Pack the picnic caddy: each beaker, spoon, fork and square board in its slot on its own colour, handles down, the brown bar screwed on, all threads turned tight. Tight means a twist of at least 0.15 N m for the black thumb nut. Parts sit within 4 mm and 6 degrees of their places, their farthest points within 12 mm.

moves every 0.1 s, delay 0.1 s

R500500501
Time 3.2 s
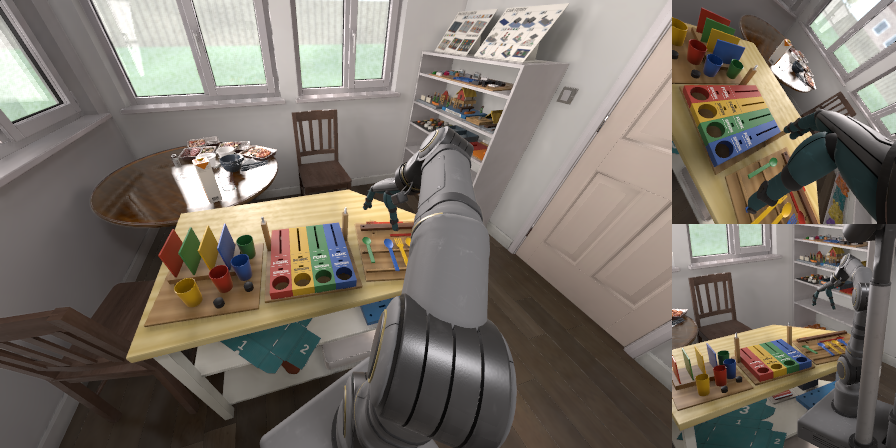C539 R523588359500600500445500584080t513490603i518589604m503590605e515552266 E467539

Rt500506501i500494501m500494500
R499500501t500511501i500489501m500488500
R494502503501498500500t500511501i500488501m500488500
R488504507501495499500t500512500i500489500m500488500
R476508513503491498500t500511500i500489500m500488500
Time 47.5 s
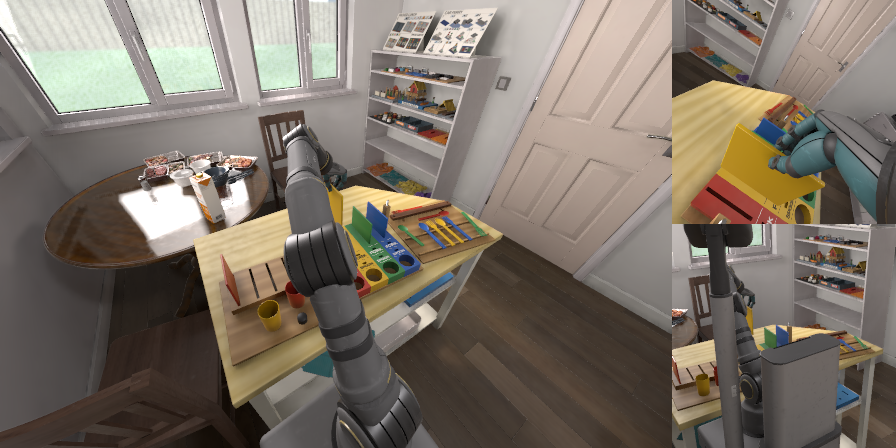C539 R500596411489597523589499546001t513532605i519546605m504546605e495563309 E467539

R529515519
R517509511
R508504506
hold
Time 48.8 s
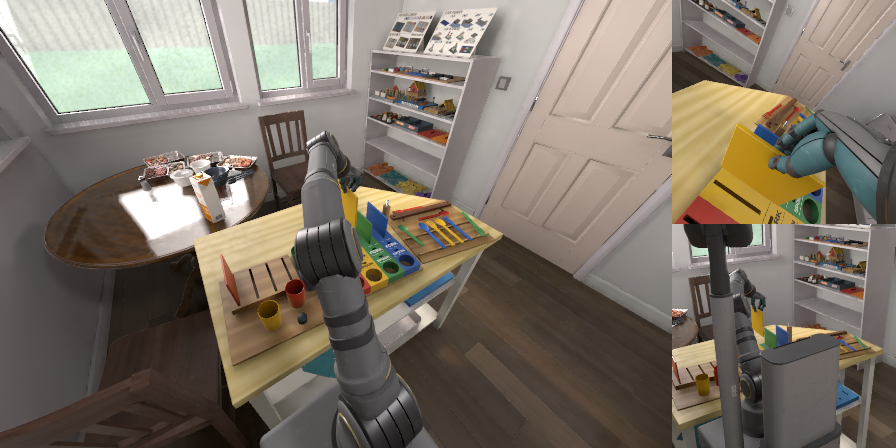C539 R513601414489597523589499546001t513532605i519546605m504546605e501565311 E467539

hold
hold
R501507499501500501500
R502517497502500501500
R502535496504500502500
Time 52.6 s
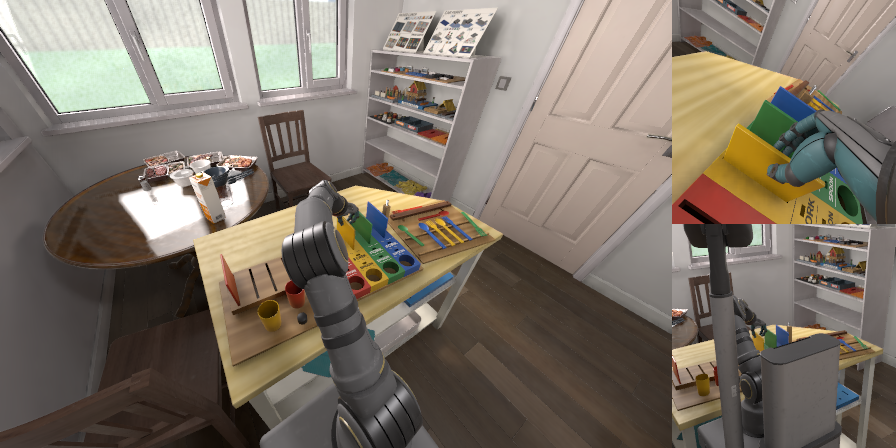C539 R512634414489597523589499545015t510525604i518553605m504553606e496570313 E467539

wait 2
R501499500t503498500i500502500m500502500
R501498500t503496500i500504500m500504500
R500492500
R499485499
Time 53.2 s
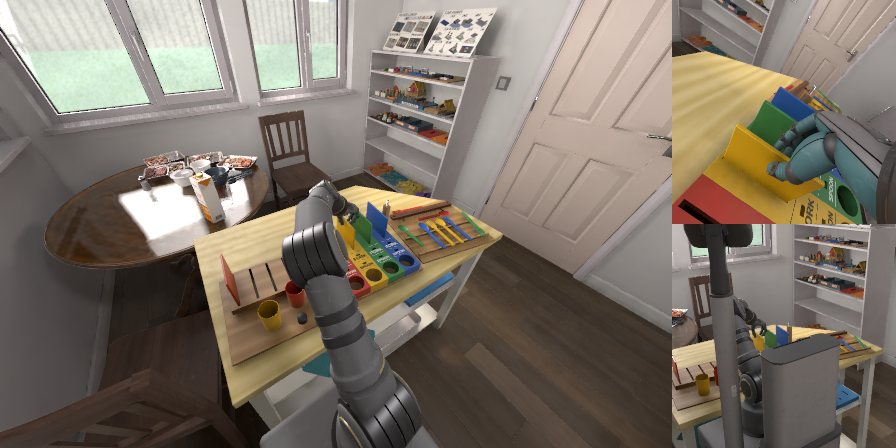C539 R512634414489597523589499545016t512525605i518554605m503554606e496569313 E467539

R492476496498499500500
R484471491496498501500
R471471483494497502500
R460473476492496502500
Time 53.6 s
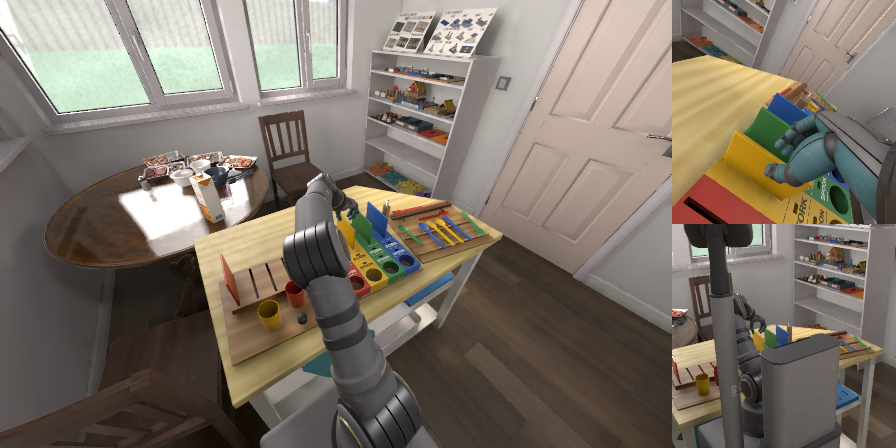C539 R509626413489597521589501546021t513522605i518556605m503557606e497567311 E467539

R452478471492496501500
R448482469492496500500
R447488469493497499500
R447493468494497499500
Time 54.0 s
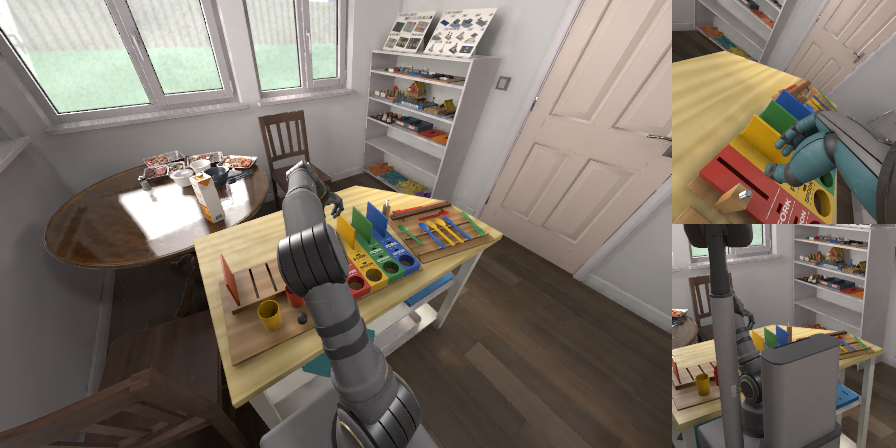C539 R493619403487598512587506550021t513522605i518556605m503557606e495564305 E467539

R447497468496497498500
R447499468498497497500
R447501467499498497500
R447502468500499497500
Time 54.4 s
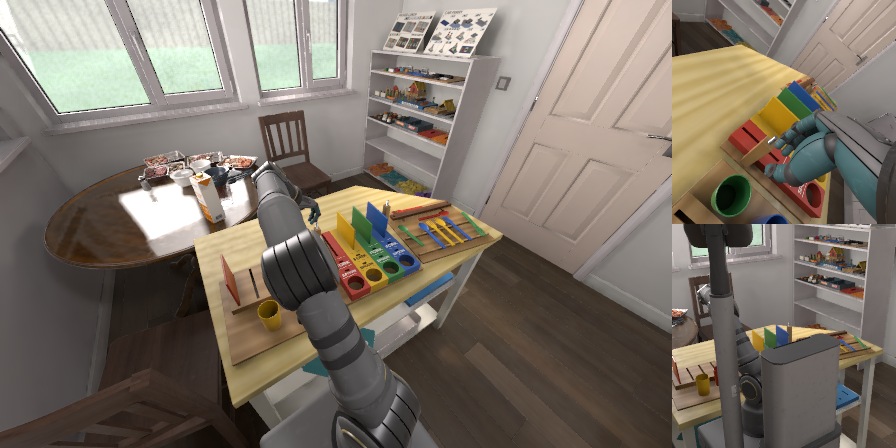C539 R473617395489599507585506552021t513522605i518556605m503557606e487563303 E467539

R447502467502499498500
R447502467503500498500
R447503467505501498500
R447503467505502499500
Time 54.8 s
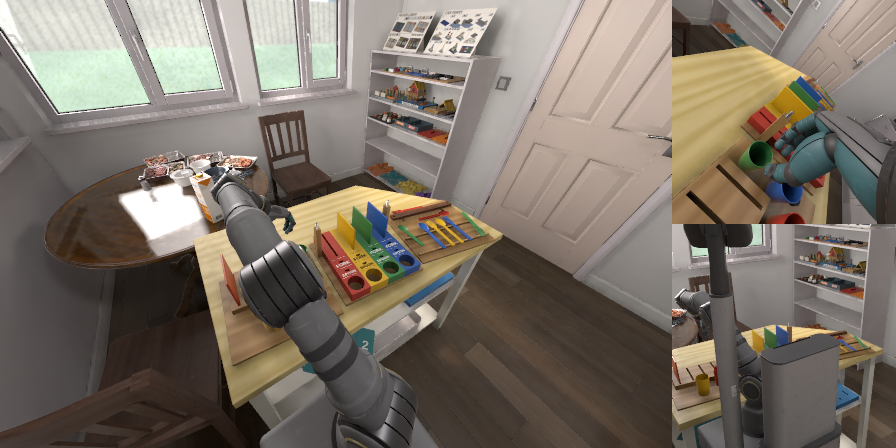C539 R453617382492599509585502553021t513522605i518556605m503557606e480565297 E467539

R447503467506502500500
R447502466507503500500
R448502467508504501500
R450502468508505501500
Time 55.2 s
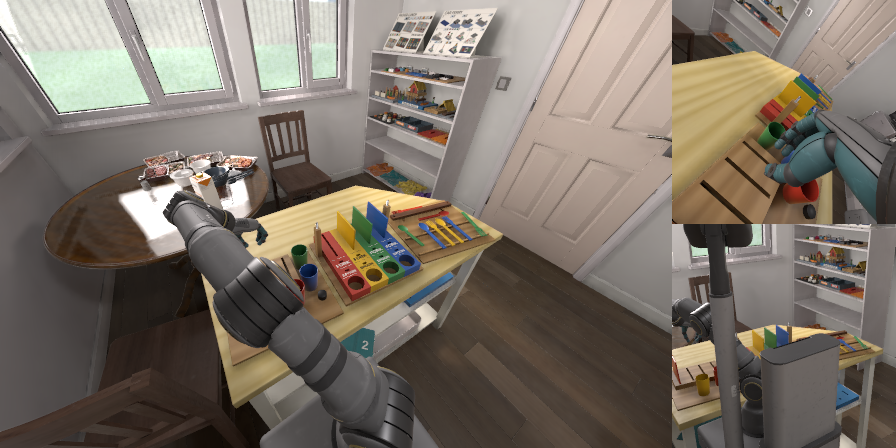C539 R435618371493598517586497551021t513522605i518556605m503557606e473569293 E467539

R459502474506504501500
R469502480504503501500
R482501489502502501500
R491501494
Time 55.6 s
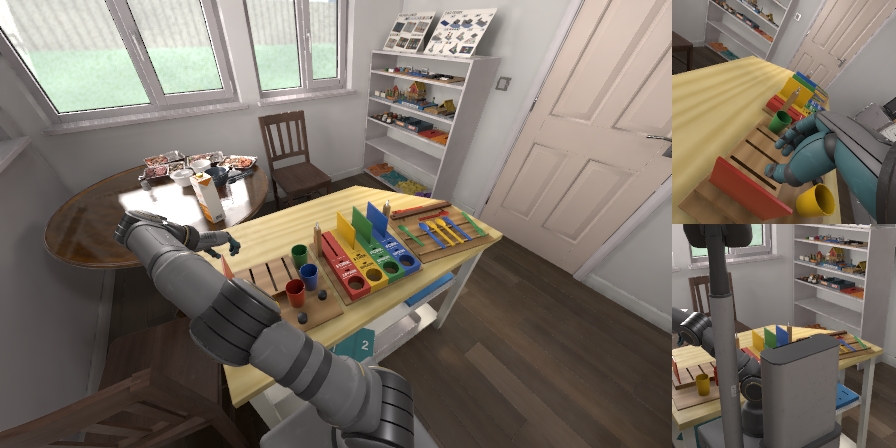C539 R422619362493597525588494546021t513522605i518556605m503557606e467575291 E467539

hold
hold
hold
hold
hold
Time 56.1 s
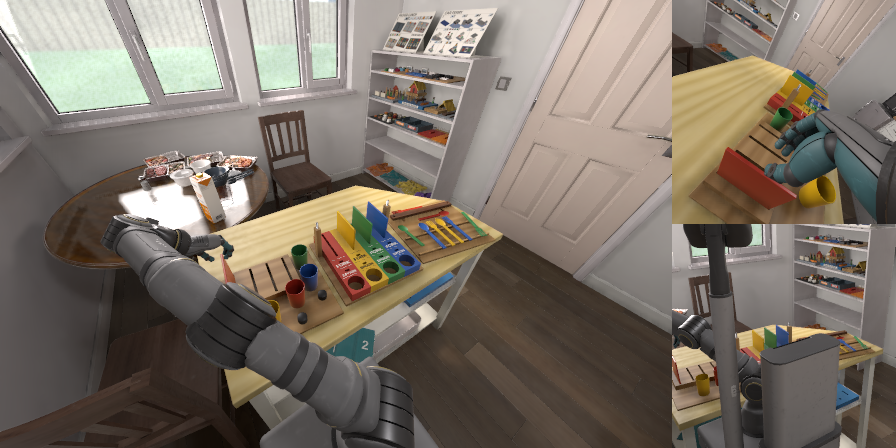C539 R420619361493597525589495546021t513522605i518556605m503557606e466576291 E467539

hold
R502499502
hold
hold
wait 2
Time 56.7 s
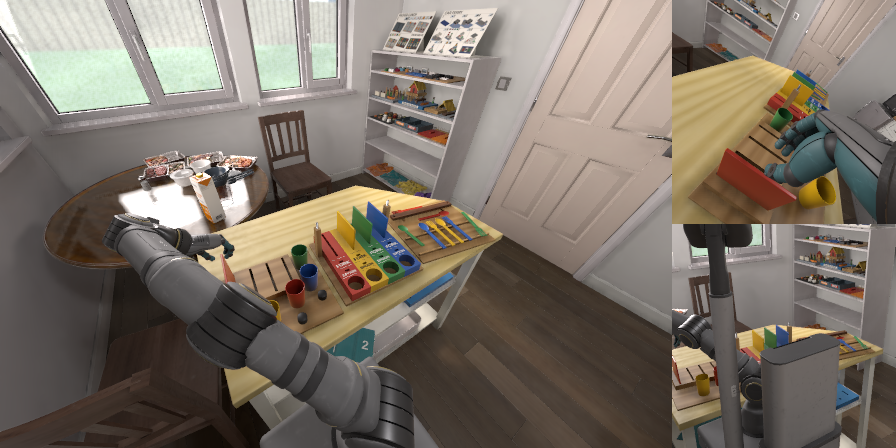C539 R420619362493597525589495546021t513522605i518556605m503557606e466576291 E467539

R501506501
R501514501
R501524501
R501530501500500501500
R501531501
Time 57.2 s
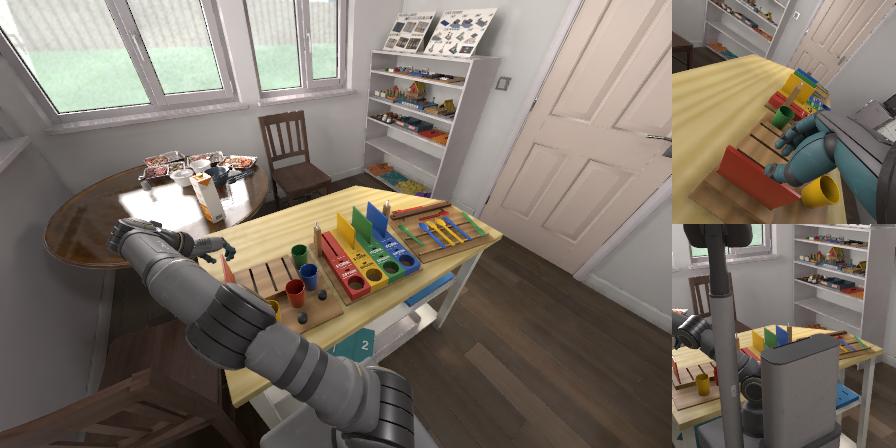C539 R420624362493597525589495546021t513522605i518556605m503557606e465576291 E467539

R501527501
R501519500
R501513500
hold
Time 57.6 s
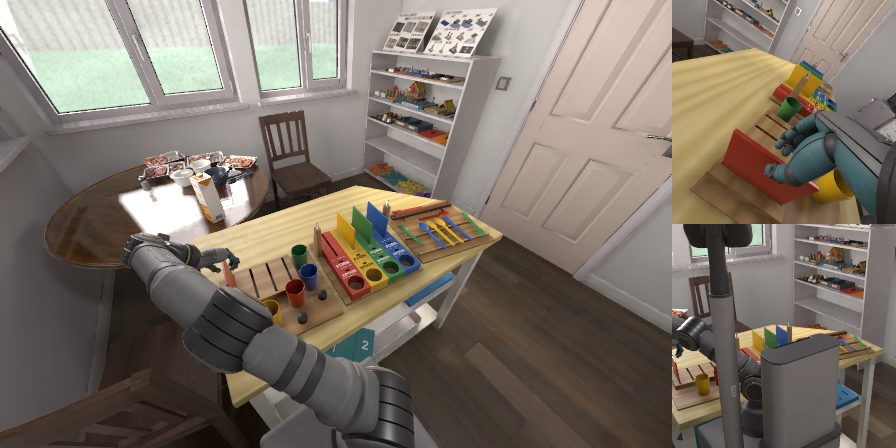C539 R420633362492597525589495546021t513522605i518556605m503557606e465578290 E467539

hold
hold
hold
Rt501511500i500490500m500489500
hold
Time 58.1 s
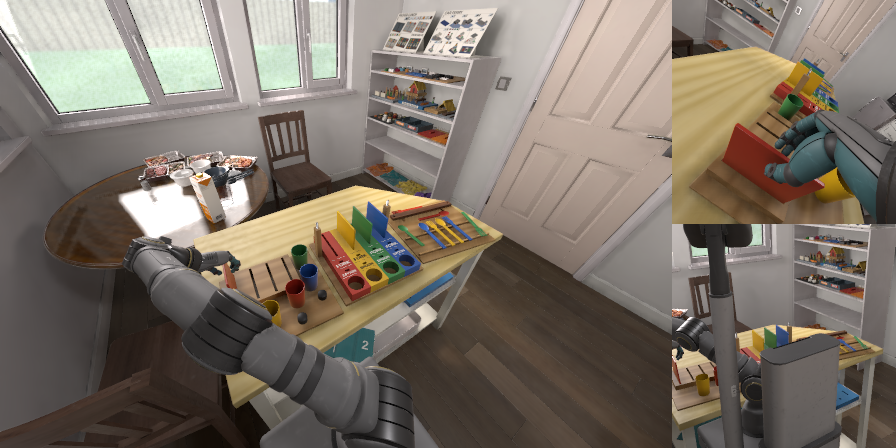C539 R420634362492596525589495546019t513524605i518555606m503555606e464578290 E467539

Rt501509500i500490500
Rm500496499
Rt500503500m500497499
Rt500505499i500497499m500497498
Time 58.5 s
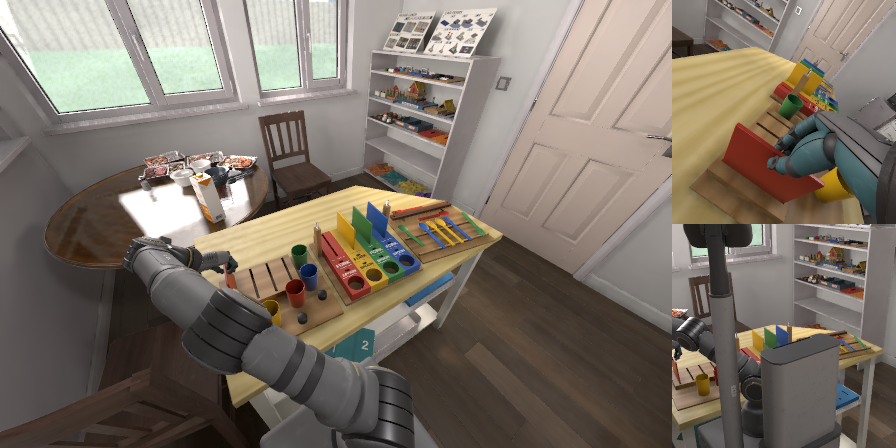C539 R420634362492596525589495546003t513531605i518547606m503547606e464578290 E467539

Rt499507497i500496498m500496497
Rt499509497m501495497
Rt499510495i500496497m501495497
Rt500511495i499495498
hold
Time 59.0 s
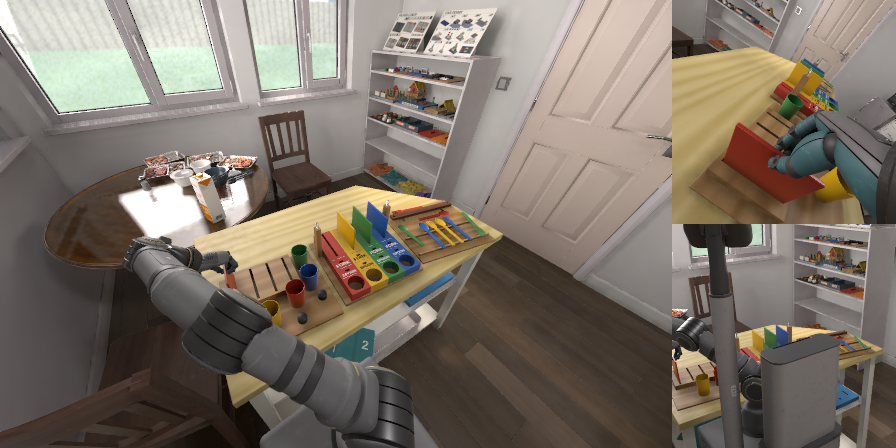C539 R420634362492596525589495546001t513532605i518546605m504546605e464578290 E467539

hold
hold
R501498501
R501493501
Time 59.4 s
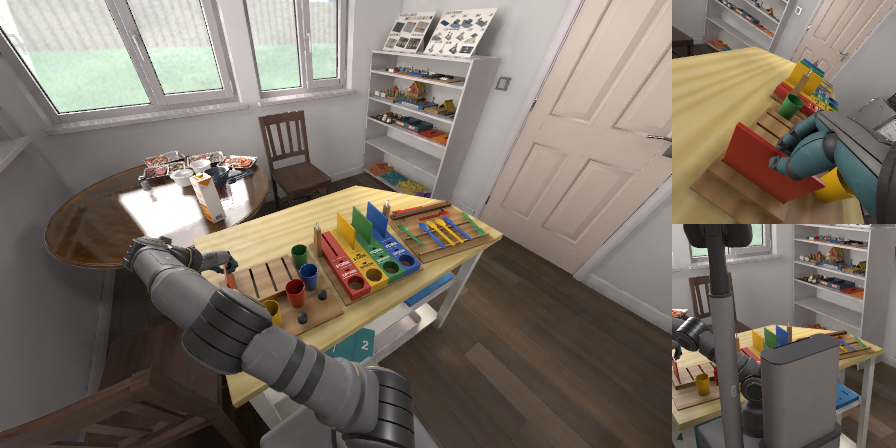C539 R420634362492596525589495546001t513532604i517546605m504546605e464578290 E467539

R501487501
R502479502
R505472504499500499500
R515469510498501498500
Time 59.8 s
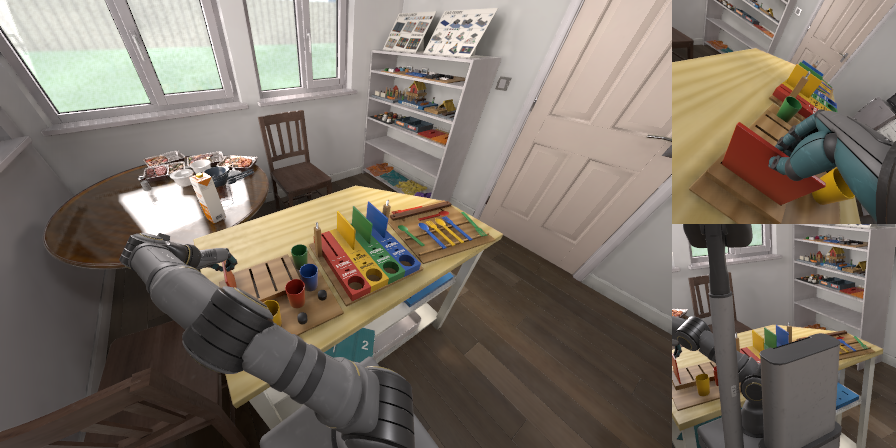C539 R420630362492596525589495546001t513532604i517546605m504546605e465576291 E467539

R526468517496501498500
R538469525494501498500
R545470529493500497500
R549471532494500497500
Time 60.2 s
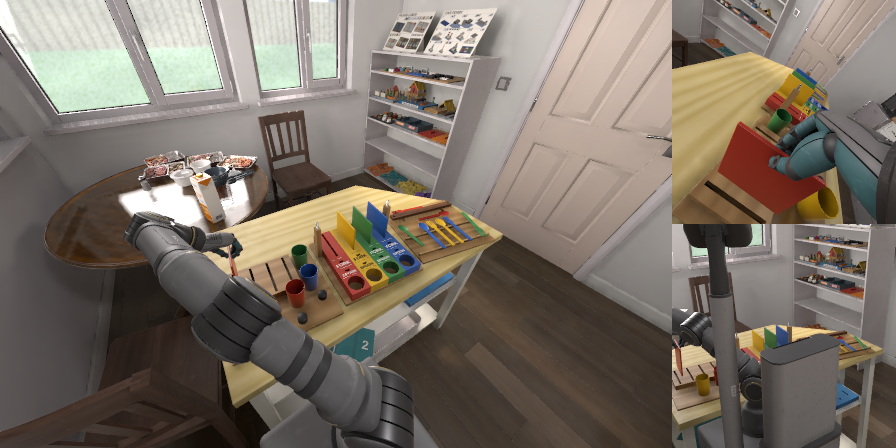C539 R427620367494597522589495545001t513532604i517546605m504546605e469573293 E467539

R549472532495500498500
R550472532496499499500
R550472532497499500500
R550472532498499500500
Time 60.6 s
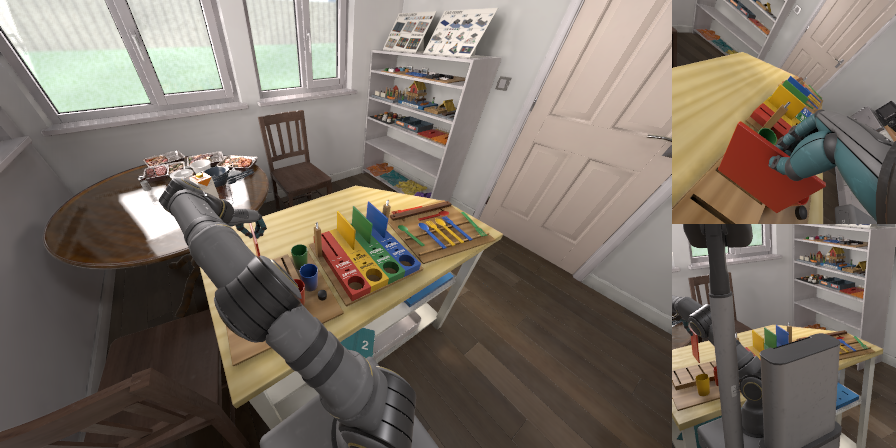C539 R446610378497599514589496546001t513532604i517546605m504546605e477567298 E467539

R550472532498499501500
R550472532500499502500
R551472532501499502500
R551472531502499503500
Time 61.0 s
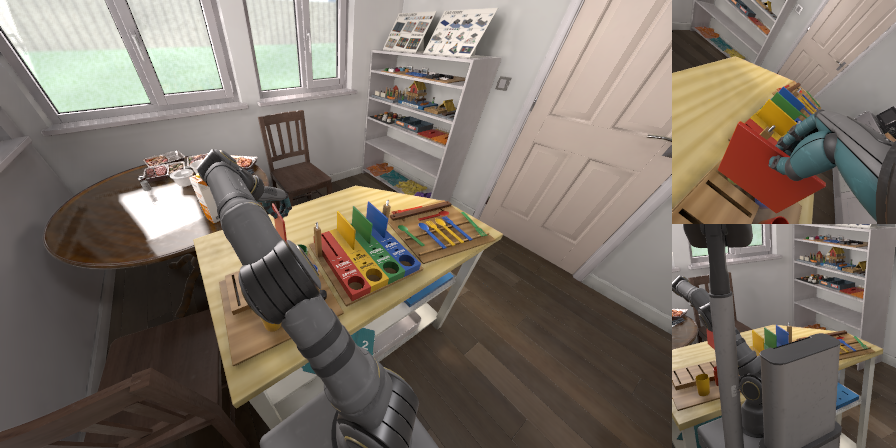C539 R460602388496599512588498547001t513532604i517546605m504546605e482565301 E467539

R550473531503499503500
R550477531504500503500
R550485530506501503500
R546501528506501503500
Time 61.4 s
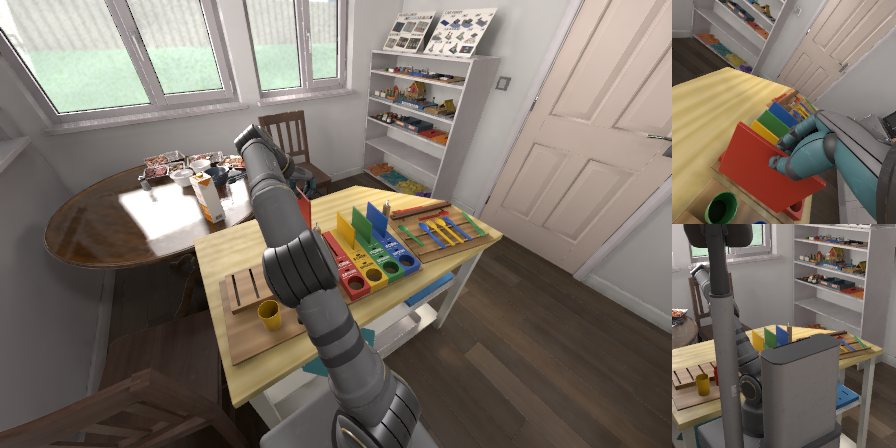C539 R479592399492598516588500548001t513532604i517546605m504546605e490563306 E467539

R541516524506501503500
R530525518504501502500
R520526512503501502500
R510518507
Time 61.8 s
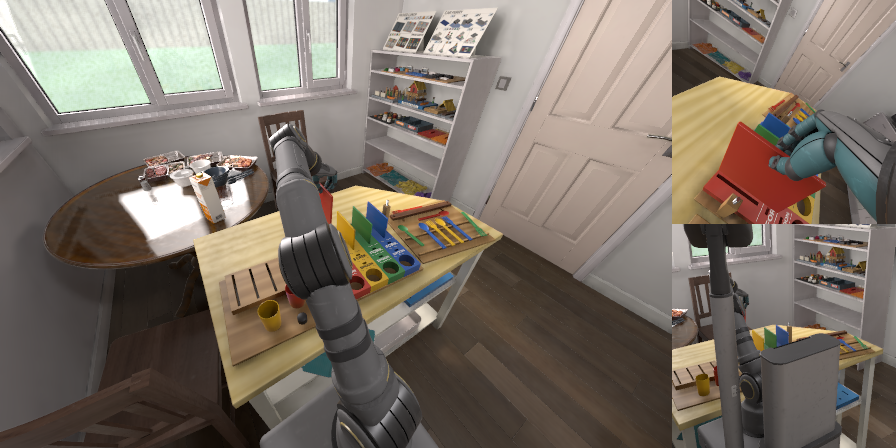C539 R496598406489597522589500546001t513532604i517546605m504546605e497563305 E467539

R505510503
hold
hold
hold
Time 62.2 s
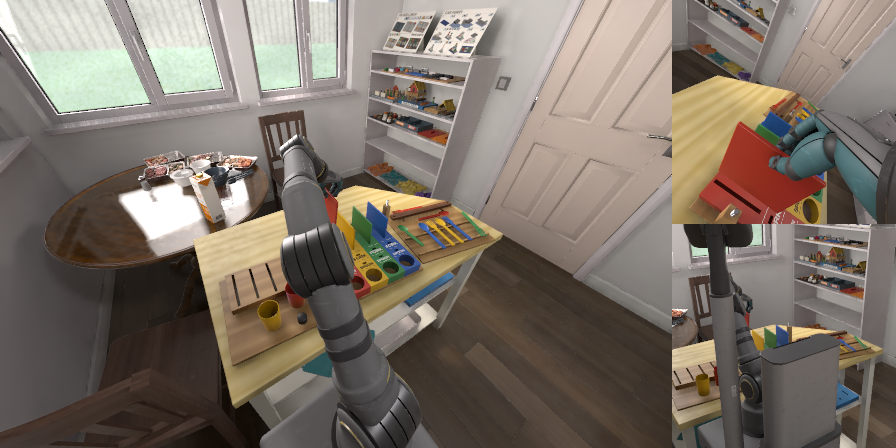C539 R498601407488597523589500546001t513532604i517546605m504546605e498563305 E467539

hold
hold
R499500500
hold
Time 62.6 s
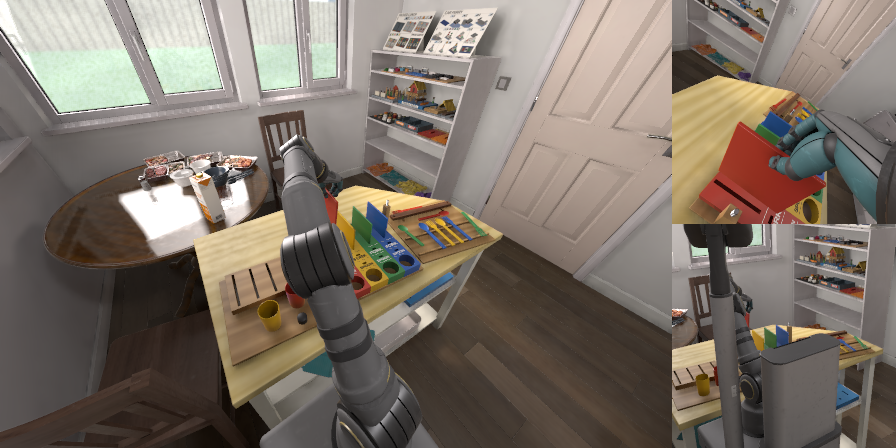C539 R493600408488597523589500546001t513532604i517546605m504546605e493562307 E467539

hold
hold
R500499500
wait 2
R500508498502499499500
R501518497505499498500
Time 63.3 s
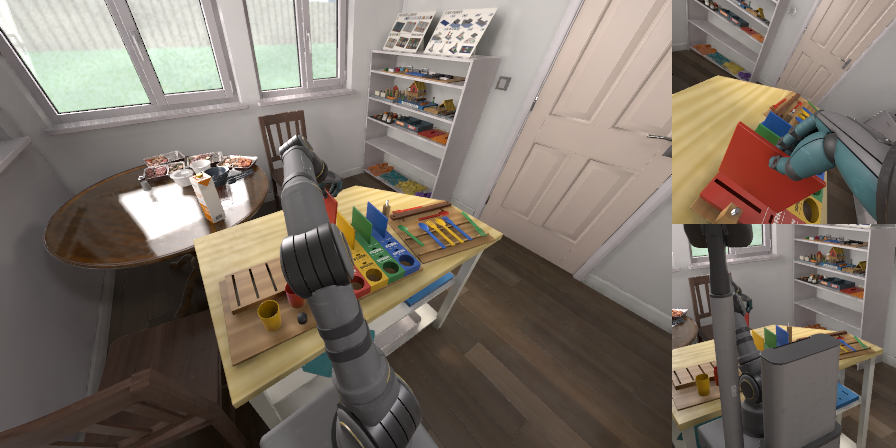C539 R493600408488597523589500546001t513532604i517546605m504546605e493562307 E467539

R501535495508499497500
R502547494510498497500
R501551495508498497500
R501546496
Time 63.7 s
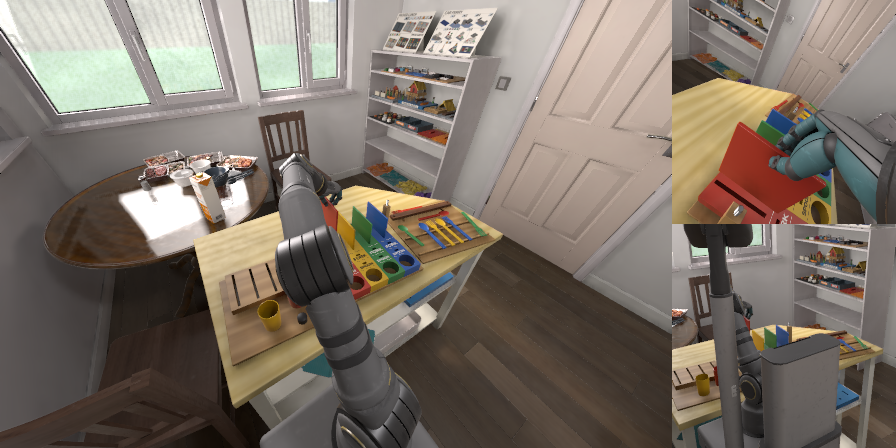C539 R498611406491595530588494547001t513532604i517546605m504546605e497561301 E467539

R501534498502500499500
R501522499501500500500
R500512500
R500506500
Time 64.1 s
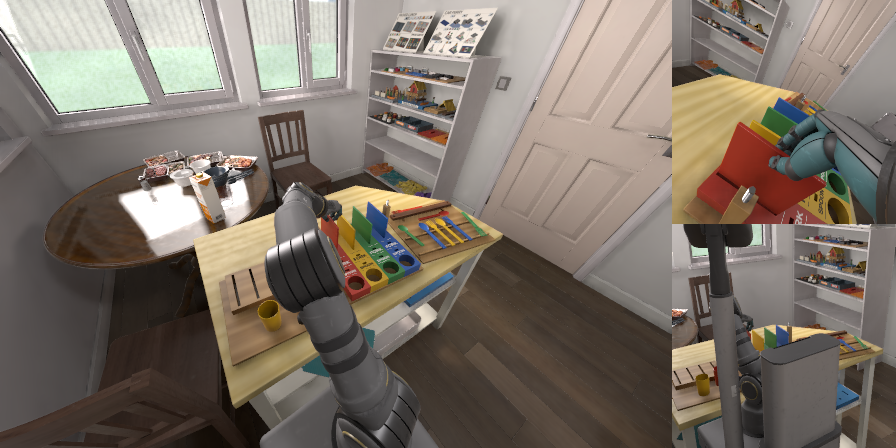C539 R494623406492594534587490548001t513532604i517546605m504546605e489561301 E467539

hold
hold
hold
R500501501
R500502502499500499500
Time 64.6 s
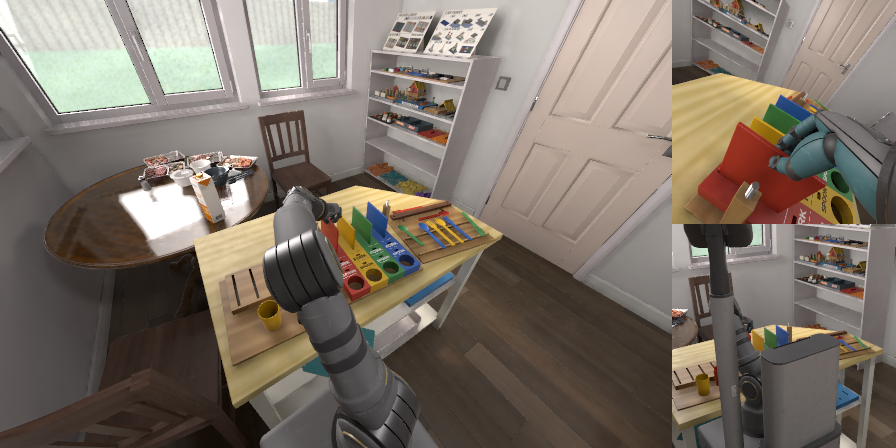C539 R494625406491594534587490548001t513532604i517546605m504546605e489561302 E467539

R499505504497500499500
R498507505496500498500
R498510504496500498500
R499512504496500498500
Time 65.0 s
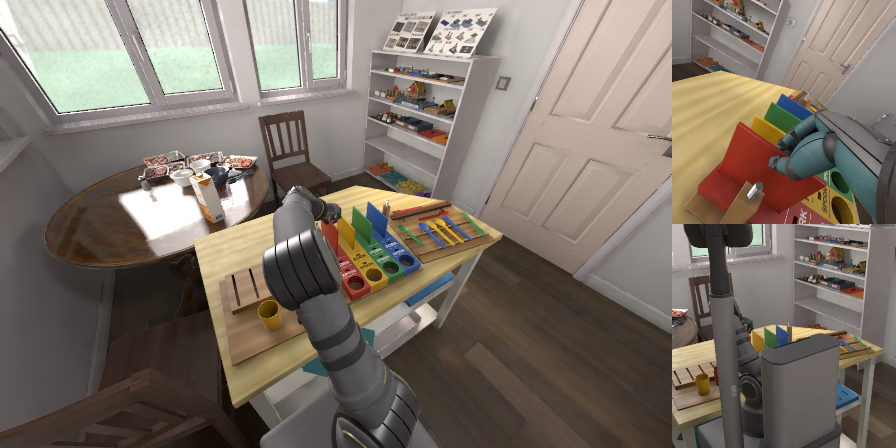C539 R493626408493595532587491548001t513532604i517546605m504546605e488563304 E467539

R499514502
R499515502
R500513501
R500509500
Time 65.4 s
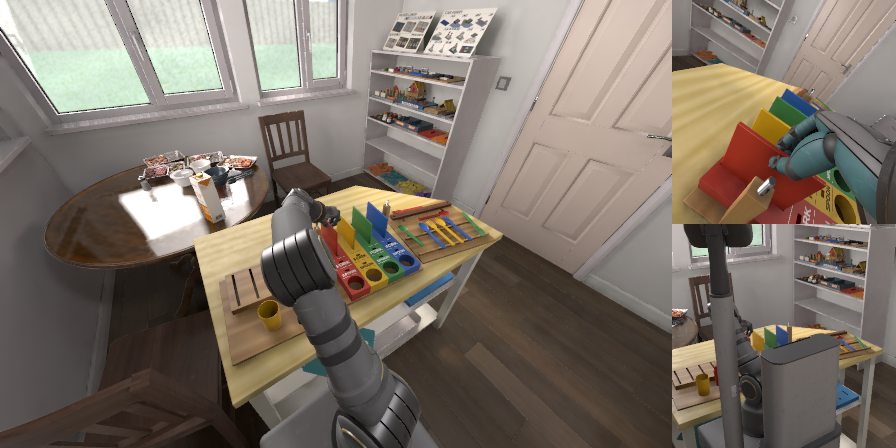C539 R493631408494596529587491548001t513532604i517546605m504546605e486565306 E467539

R501505500
hold
hold
hold
